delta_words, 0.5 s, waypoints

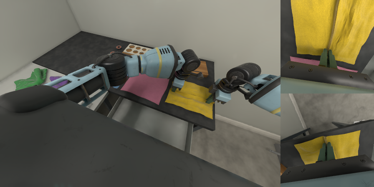R 384 464 250, 0 100 -1, -40 -1 -92, 3. L 205 464 330, 2 100 2, -40 2 -91, 4. Base. Head 23 57. Camera 1257, 0 84 54, 100 0 0

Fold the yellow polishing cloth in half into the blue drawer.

R up 22 tipaway 0 close 3 L up 20 away 3 tipaway 0 open 2 B500500500
